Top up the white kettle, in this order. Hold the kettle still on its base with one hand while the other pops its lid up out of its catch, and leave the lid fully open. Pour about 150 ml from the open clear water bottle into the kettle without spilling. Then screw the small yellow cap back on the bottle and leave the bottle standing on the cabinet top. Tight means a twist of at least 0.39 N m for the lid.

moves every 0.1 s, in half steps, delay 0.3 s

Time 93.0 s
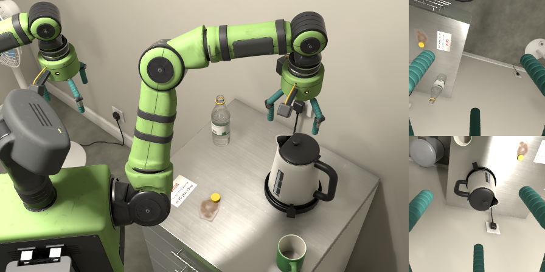C549 R541704435500600500400500493102e473662435 L409713466500600500400500493102e345675446

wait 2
R499502497497502501500
R500506494495504502500
R500510487490506503500
R500514481486510504500
R499518472481514506500
R497522465476518507500e512514519
R497524459471522509500e514516522
R496524452465524509500e517520525
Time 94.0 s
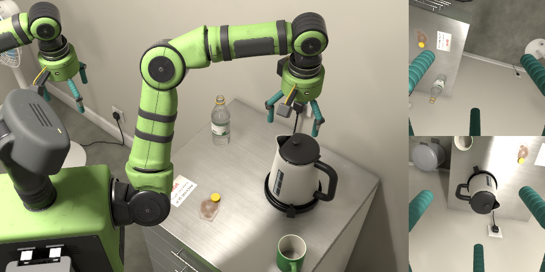C549 R541705433499600495400498496102e474663437 L409713466500600500400500493102e345675446

R493524447461528509500e518526532
R491522440454530509500e522532535
R487518434451534508500e525536538
R485514427444538508500e526540541
R480506423438542508500e530546542
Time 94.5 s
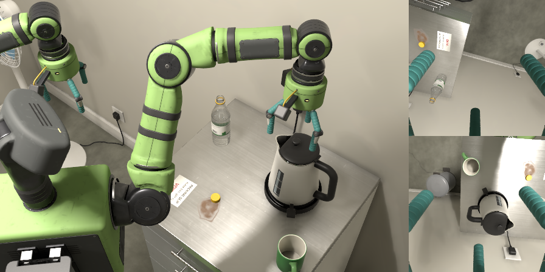C549 R540710424490596475401494513102e477667442 L409713466500600500400500493102e345675446

R477496420434544507500e532550543
R473486419428546505500e533556544
R469474419423548503500e536560542
R463460424416548502500e538566543
R459446430409550500500e541572540
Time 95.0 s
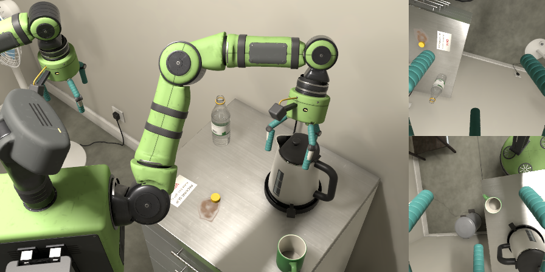C549 R536711408473577442410501543102e483676450 L409713466500600500400500493102e345675446

R457432440403550498500e542578538
R455420454398552496500e544584532
R453408471391550496500e548588527
R453398490385550496500e550592522
R453390513379548494500e550594515
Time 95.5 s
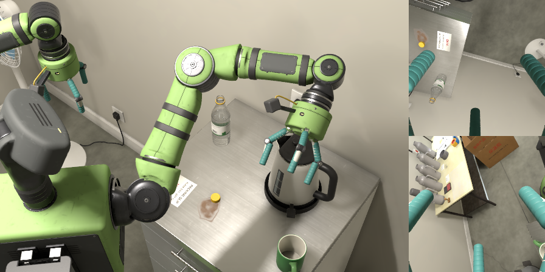C549 R530703396451540422426529561102e491690457 L409713466500600500400500493102e345675446

R456388535375546494500e552598508
R460388558370546497500e556600498
R466392579367546500500e562602486
R474400597366550502500e570602469
R483410609369554505500e576596453
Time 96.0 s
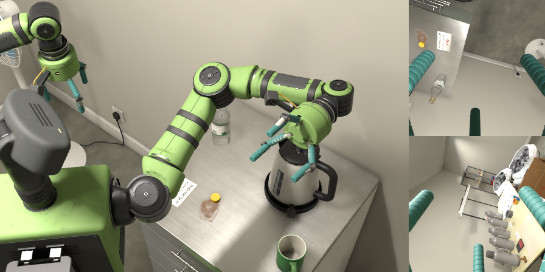C549 R520683396427483434447574540102e500708460 L409713466500600500400500493102e345675446

R493422610379558506500e583586432
R500436604392560505500e587568414
R504448592411562500500e583552402
R505456582424564494500e578534392
R507462577434564489500e573516382
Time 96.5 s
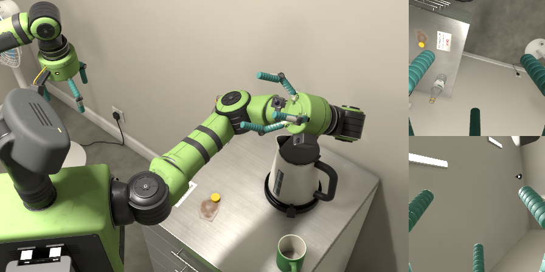C549 R516664414415448496449585485102e515725451 L409713466500600500400500493102e345675446

R511470576439564487500e564506378
R517478578442564484500e557494374
R523488580443566482500e545480372
R531496581443568480500
R538504579443570476500
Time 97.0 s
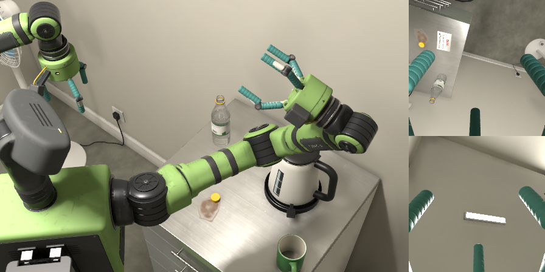C549 R517656430424465554442575467102e529729428 L409713466500600500400500493102e345675446

R549512577443572474500
R559520574444574467500
R574528568444578459500
R595538563446584443500e481416392
R616546549446588424500e473420402
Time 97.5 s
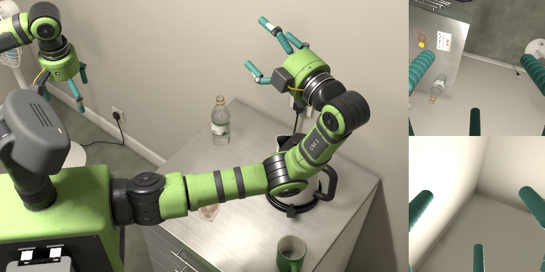C549 R524656446455503589438571467102e534720403 L409713466500600500400500493102e345675446

R633550532448584407500e471434414
R640552511447572397500e473454427
R632552500445556392500e477472439
R614558502443536397500e479484444
R583572523442516412500e482490454
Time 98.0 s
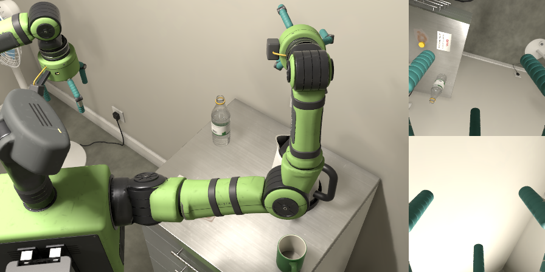C549 R544664457519542588455584470102e529706385 L409713466500600500400500493102e345675446

R546600556447492435500e482488460
R502638592456470468500e483486469
R456678618469452504500e483482475
R423704623485448542500e483476481
R408706612500456566500e484472490
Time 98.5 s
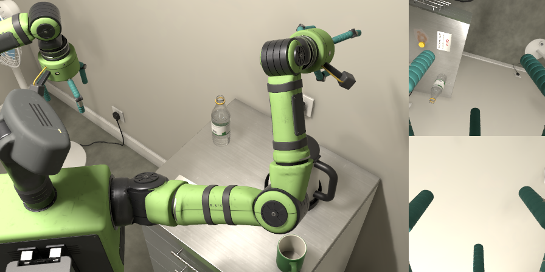C549 R563677461561545565500582443102e526703376 L409713466500600500400500493102e345675446

R416690589510472575500e484468497
R441666564516488569500e485466501
R475646540517502553500e483464505
R508632520517508531500e483464507
R532620501514508509500e482462509
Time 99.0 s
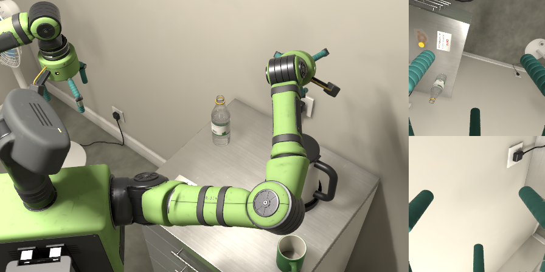C549 R550714482527562574496577437102e522697374 L409713466500600500400500493102e345675446

R544610484511504487500
R545598469507498473500
R536588458503490461500
R523578447501482456500
R508570441499474455500e474452525
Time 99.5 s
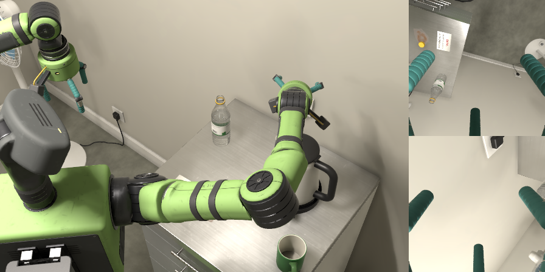C549 R553739485521558579484582445102e519690375 L409713466500600500400500493102e345675446

R493560436498470457500e474456525
R477552433499466461500e477460524
R468542429499464468500e477462528
R460534427499462472500e479462531
R456526425497462478500e479464537
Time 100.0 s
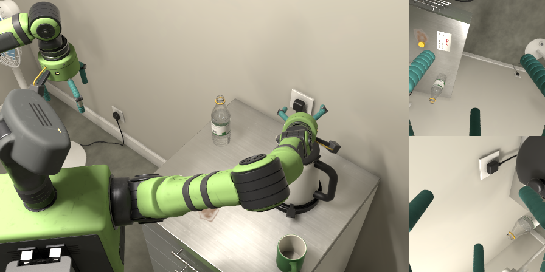C549 R556754474526550582515582445102e514681379 L409714466500600500400500493102e345675446

R457520423497462480500e479466541
R465512424495464483500e480468550
R477504426494468487500e484472558
R495496430491470488500e487476567
R512492436487474489500e492482571
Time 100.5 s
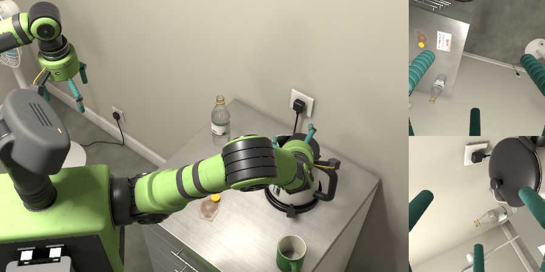C549 R549760459514548587543576451102e510674386 L409713466500600500400500493102e345675446

R527488446484478490500e495488575
R537486456482482491500e498494573
R544484467480484491500e501500570
R547482474480486491500e502506566
R547482481480486491500e502508562
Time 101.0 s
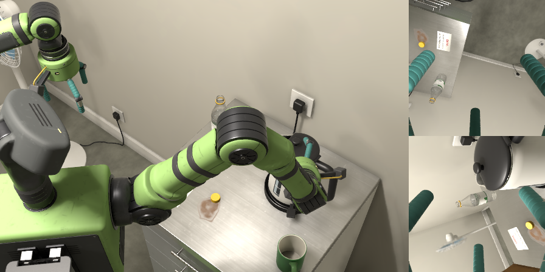C549 R550759446501555584558568455102e508671399 L409713466500600500400500493102e345675446

R544482484481488493500e503512558
R540482489481488493500e502512554
R535484491481490493500e504514550
R532484494483490494500e503514546
R525486496482490496500e503514541
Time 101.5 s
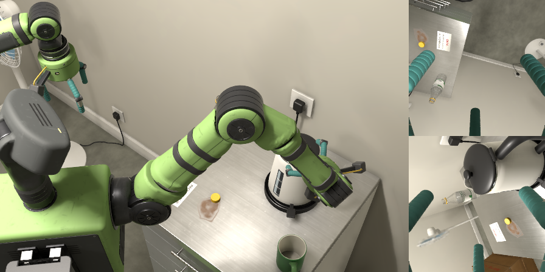C549 R559755441497565576566558452102e509672411 L409713466500600500400500493102e345675446

R522486497484490497500e504514537
R520488498486492497500e503514535
R517490500488492498500e502514530
R513492498488494498500e501512526
R511494500490494499500e501510522
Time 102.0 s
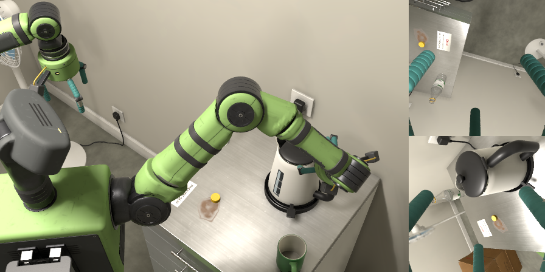C549 R564752440494574567571551450102e509675419 L409713466500600500400500493102e345675446

R509494499490494499500e500508517
R506496500e502508513
R504496499494496500500
hold
R502498501
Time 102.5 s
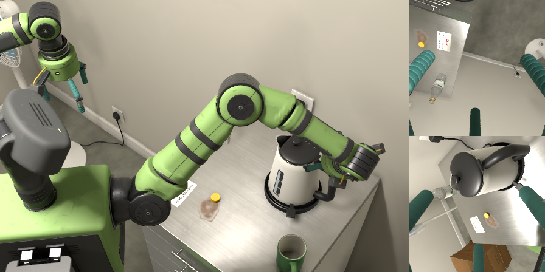C549 R566751440492579561573546450102e510677424 L409713466500600500400500493102e345675446

hold
hold
hold
L500502500
R500510500e499510502 L500510500e500510500
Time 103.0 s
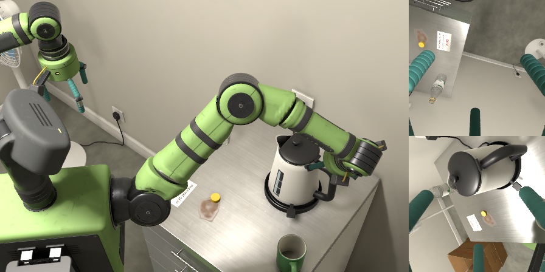C549 R566750440492579560574546450102e510677424 L409713466500600500400500493102e345675446

R500524500e499524502 L500524500e500524500
R500544500e499542502 L500544500e499542502
R500560500e502554501 L500560500e497554503
R500566500e503558499 L499566502e497560503
R500566500e503560499 L499566502e497560501
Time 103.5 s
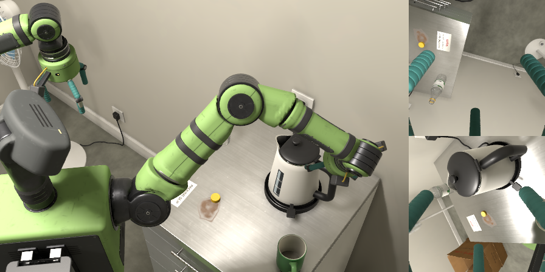C549 R566752440492579560574546450102e510680425 L409715466500600500400500493102e345677446

R500562500e500560500 L500562500e499560502
R500560500e500560500 L500560500e500560500
R500558500e500560500 L501558498e500560500
R500558500e500558500 L500558500e500558500
R500552500e498556499 L500552500e503556499
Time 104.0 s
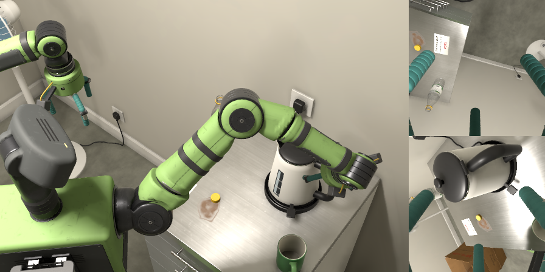C549 R566765440492579560574546450102e510692425 L409728467500600500400500493102e344689447

R500540500e496548501 L500540500e504548495
hold
hold
hold
hold
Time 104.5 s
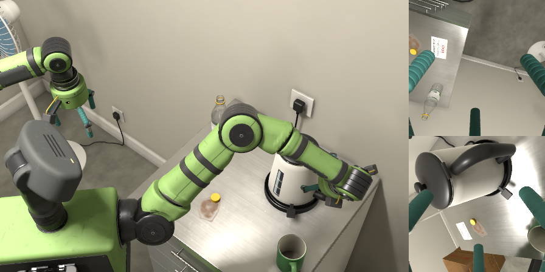C549 R566775440492579560574546450102e510702425 L409738467500600500400500493102e345699446

hold
hold
R504494501508508503460
R508488501516518503460
R514480503525530507460
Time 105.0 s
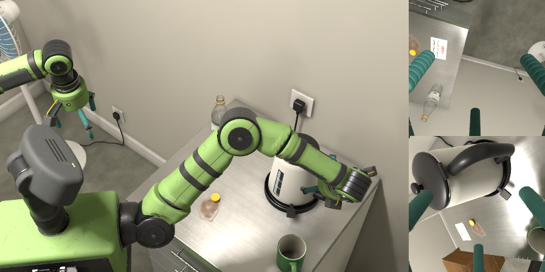C549 R566775440492579560574546450102e510702425 L409738466500600500400500493102e345700446

R518478502531538509460
R525488502537544511482
R529506502538546511500
R533544503537546511500
R535578502535542510500
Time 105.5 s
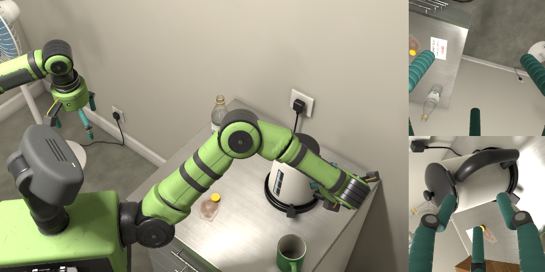C549 R569773441499571570564555446052e510701420 L409739466500600500400500493102e345700446

R534606501531536509500
R529618502525530507500
R521608501517522506500
R513588500511516504500
R506554500508510503500
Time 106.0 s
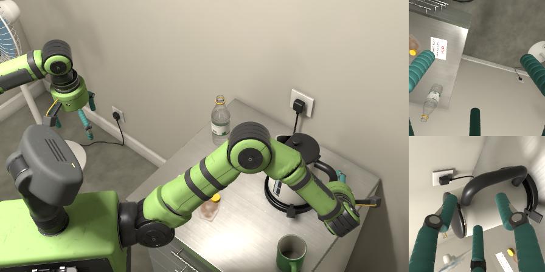C549 R575783441517553583544572446052e518708411 L409739466500600500400500493102e345700446

hold
hold
hold
hold
R505510515
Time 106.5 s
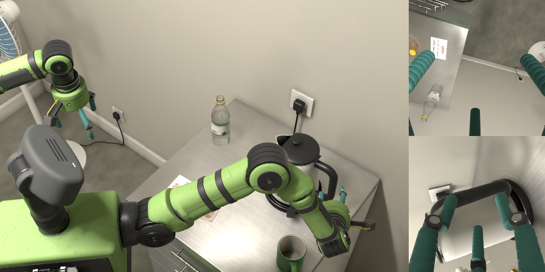C549 R577797441523547585537577448052e524715408 L409739466500600500400500493102e345700446

R510518533
R514528550
R517532561
R517534561
R516530558
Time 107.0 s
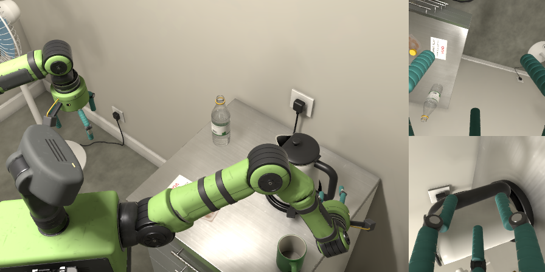C549 R578799444523547585537577448052e525717409 L409739466500600500400500493102e345700446

R511526546
R508520537
hold
R504506512
hold
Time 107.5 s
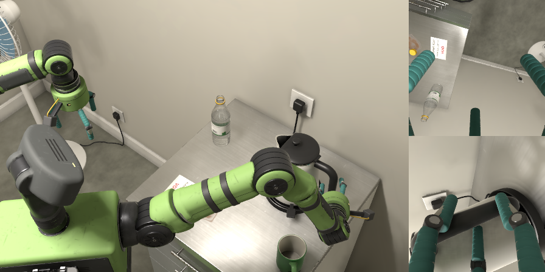C549 R581805455523547585537577448052e527722410 L409739466500600500400500493102e345700446

hold
R500500500
hold
R500500500500498500460
R500500500500498500460e499502508
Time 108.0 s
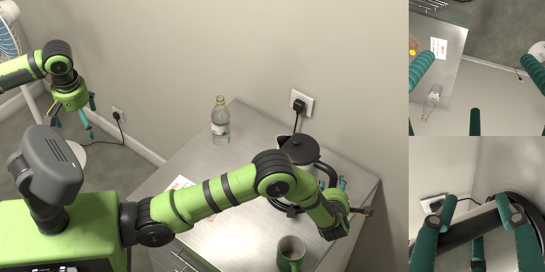C549 R582806457523547585537577448052e527722410 L409739466500600500400500493102e345700446

R500500500500498500460
R497498501500500500464
hold
R492498493501510503500
R486498485501518503500
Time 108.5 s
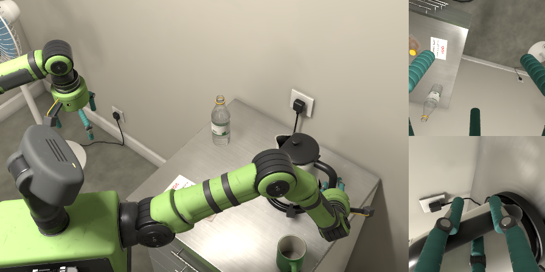C549 R582806457523547585538576447035e527723411 L409739466500600500400500493102e345700446

R477498475501532503500
R467498467501540503500
R462498463501544503500
R458498464502546505500
R454498467502546505500
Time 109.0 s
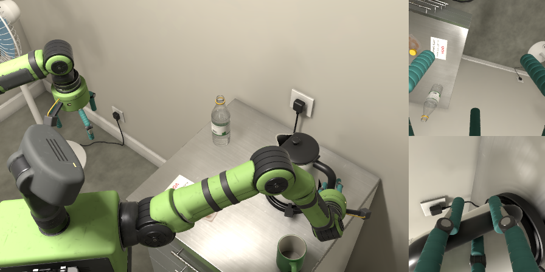C549 R580806455533547582533576444034e525718410 L409739467500600500400500493102e345700446

R454498469502548505500
R450498472502548505500
R449498476505548504500
R448498478505548504500e488488517
R447498481505546504500e489490519
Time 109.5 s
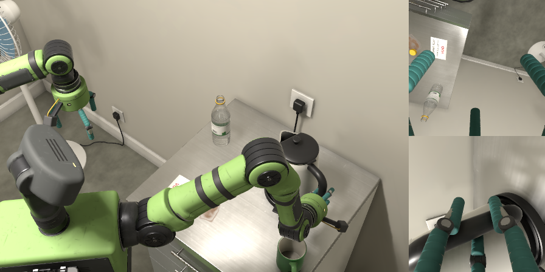C549 R572806448557547567514575435034e521711411 L409739467500600500400500493102e345700446

R446498485505546504500
R445498489506546502500
R445498493506548502500
R444498495506548502500
R446500498506548502500
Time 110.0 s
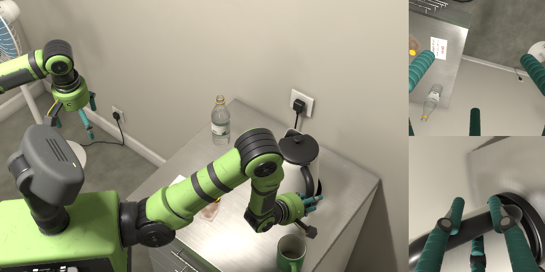C549 R562806445576547545492575434034e518709416 L409739467500600500400500493102e345700446

R444500502506546502500
R445500506506546500500
R444500510506546500500
R446500515506546500500e533568514
R447500517506546500500e525568526
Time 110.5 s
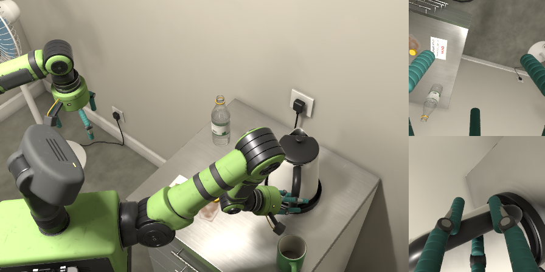C549 R552806444587547517471575441034e522715418 L409739467500600500400500493102e345700446

R450498523506546500500e514562539
R451498525507546498500e503552552
R451498530507546498500e489536566
R453498532507546498500e473516577
R456498535507546498500e458498585
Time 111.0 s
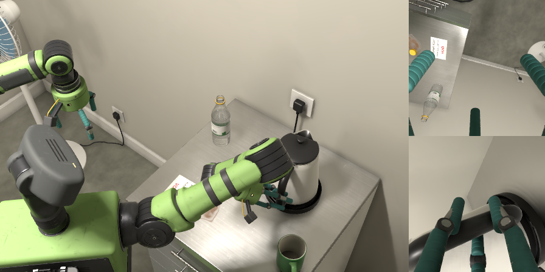C549 R541806447587547485452575455034e526728424 L409739466500600500400500493102e345700446

R457498538507546498500e446488587
R458498542505546498500e440484585
R459498543506546496500e435486583
R454500541506540496500e436488575
R449500535506534496500e445494561
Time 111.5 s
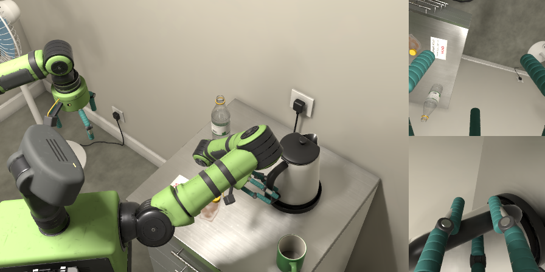C549 R534806453579547460440575471034e519728440 L409739466500600500400500493102e345700446

R439500523506522496500
R433498510
R424496499
R418494492
R412496490
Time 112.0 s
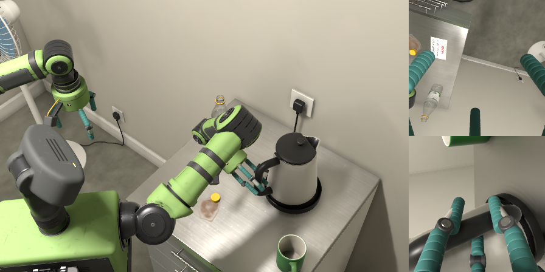C549 R525807460566548442435575488033e509728451 L410739467500600500400500493102e345700446

R415498489
R435500492
R455500495
R474500495
hold
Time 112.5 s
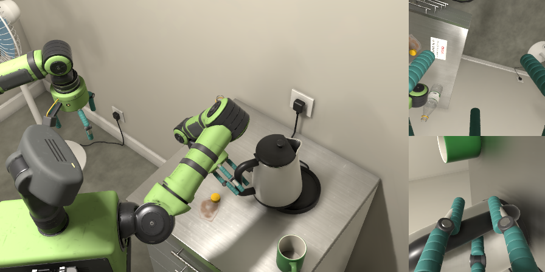C549 R510806459566548442436576489033e502727457 L409739466500600500400500493102e345700446

hold
hold
R498496499
hold
hold
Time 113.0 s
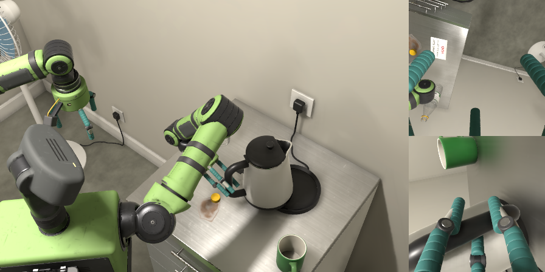C549 R506806458566547442436576489033e500727458 L409739466500600500400500493102e345700446

hold
R496496499
R496494501
hold
hold
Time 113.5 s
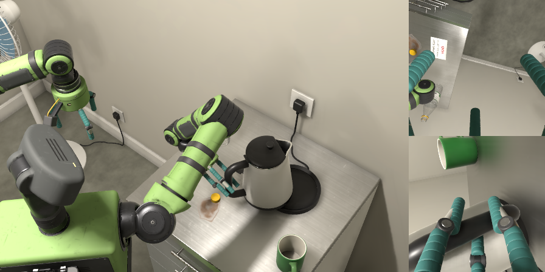C549 R506806458566547442436576489033e500727458 L409739467500600500400500493102e345700446

hold
R504492501
R512488502
R525482502
R539482505
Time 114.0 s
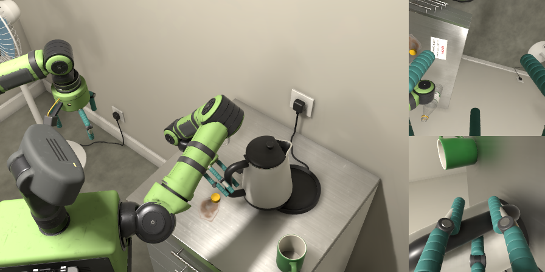C549 R506806458566548442435575489033e501727458 L410739467500600500400500493102e345700446

R552484508
R559488512
R562490511
R562490511507498492500
R558492510
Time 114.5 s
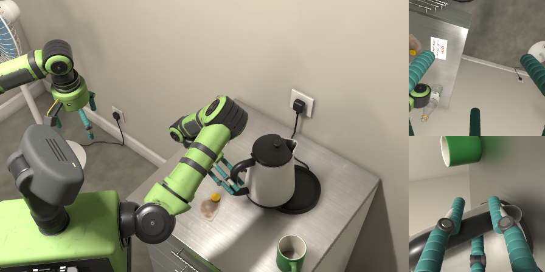C549 R513804459565548441434574488033e504726454 L409739467500600500400500493102e345700446

R552498510
R544502509
R535506508505500491500
R524508504
R515508501506500494500
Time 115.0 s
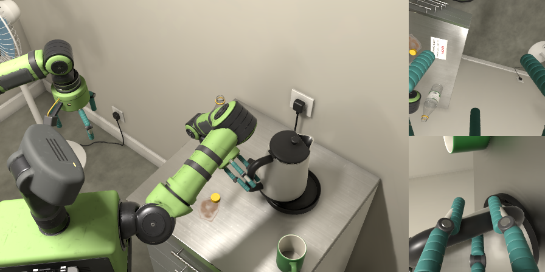C549 R524804461566548442435575488033e509726451 L410739467500600500400500493102e345700446

R506506500
hold
hold
R498500499
hold
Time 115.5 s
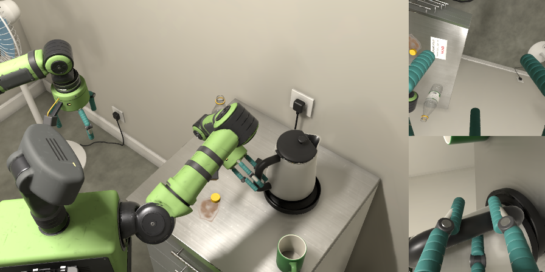C549 R527805462567547442436576488033e509727451 L409739467500600500400500493102e345700446

hold
R500496494
R503494491503504497500
R505494485
R507496479503508497500
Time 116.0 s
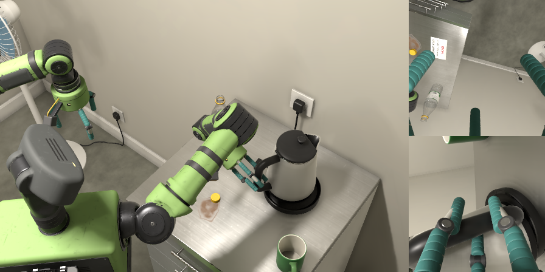C549 R527805462567547442437576488033e509727451 L409739467500600500400500493102e345700446

R505498479
R504500482505506498500
R502500488
hold
R501500496
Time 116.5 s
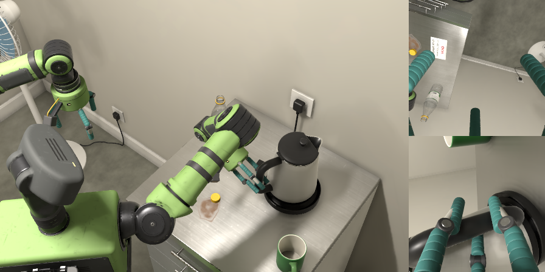C549 R528805459566546441436576489033e511727449 L409739467500600500400500493102e345700446

hold
hold
R501500498501504498500
R501500498499502497500
R502500501495502496500
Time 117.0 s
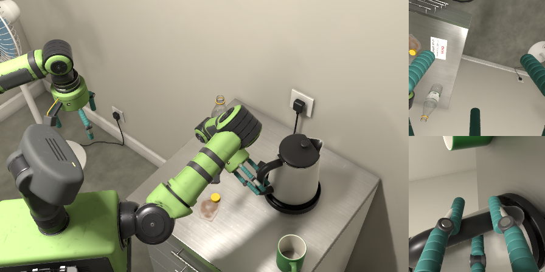C549 R528805458566547441437577490033e511727449 L409739467500600500400500493102e345700446

R501500503493502495500
R501498504493502495500
hold
R500498500498500495500
hold
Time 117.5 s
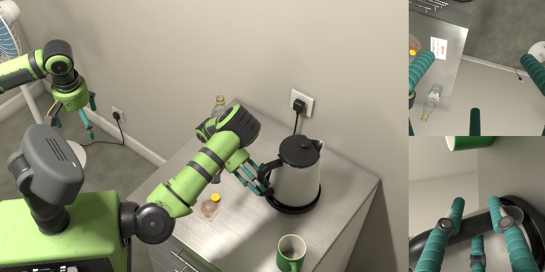C549 R529806458565543438437576486033e509729451 L409739467500600500400500493102e345700446

R500498500501500496500
R500498500
hold
hold
hold
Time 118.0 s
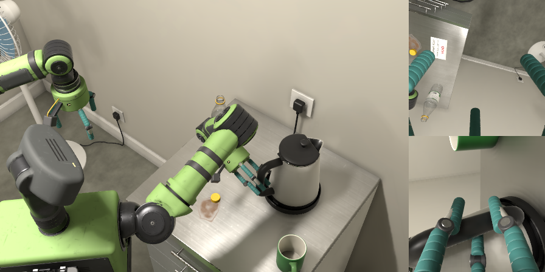C549 R529806458565541437437576485033e509729452 L409739466500600500400500493102e345700446

hold
R502500501
hold
hold
R498504499501500498500
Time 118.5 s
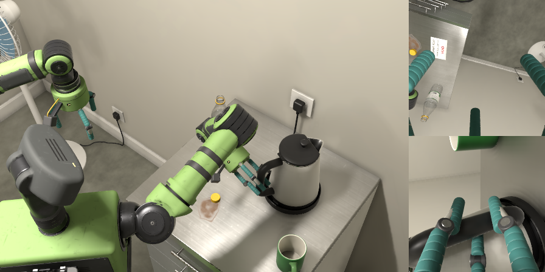C549 R529806458565541437437576485033e509729452 L409739467500600500400500493102e345700446

R494506500500500500500
R479506499
R465506498501500503500
R448506497
R442506497
